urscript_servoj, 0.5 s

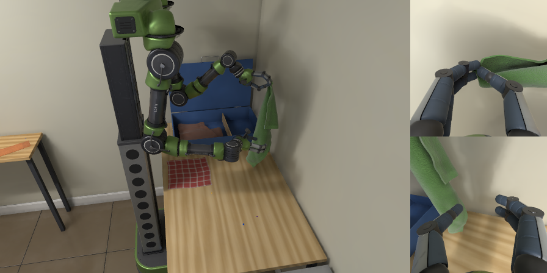R joints 13 -19 106 76 -72 14, 508 -145 1087, 90 29 -33, 31 -95 -1, 58, tips 0 -38 146, 12 38 147, -12 38 146. L joints -18 5 131 8 -95 -8, 583 10 1335, 86 -50 -14, -12 7 -99, 0, tips 0 5 142, 12 -6 144, -12 -8 145. Torso joints 842. Base. Camera 64 -1236 1963, 12 80 -59, 99 -16 -1
servoj([0.2230, -0.3284, 1.8459, 1.3232, -1.2608, 0.2499]) # right
rq_move(137) # right
set_thumb([0.000, -0.038, 0.146]) # right
set_index([0.012, 0.038, 0.147]) # right
set_middle([-0.012, 0.038, 0.146]) # right
servoj([-0.3149, 0.0904, 2.2909, 0.1429, -1.6559, -0.1478]) # left
rq_move(255) # left
set_thumb([0.000, 0.005, 0.142]) # left
set_index([0.012, -0.006, 0.144]) # left
set_middle([-0.012, -0.008, 0.145]) # left
set_torso([0.842])
set_base([0.000, 0.000, 0.0000])

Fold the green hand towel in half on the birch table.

servoj([0.0707, -0.3183, 1.7850, 1.4658, -1.1249, 0.0697]) # right
rq_move(153) # right
set_thumb([0.000, -0.034, 0.146]) # right
set_index([0.012, 0.035, 0.147]) # right
set_middle([-0.012, 0.036, 0.147]) # right
servoj([-0.3149, 0.0906, 2.2910, 0.1424, -1.6560, -0.1491]) # left
set_thumb([0.000, -0.012, 0.133]) # left
set_index([0.012, 0.008, 0.137]) # left
set_middle([-0.012, 0.007, 0.137]) # left
set_base([0.000, 0.000, -0.0001])
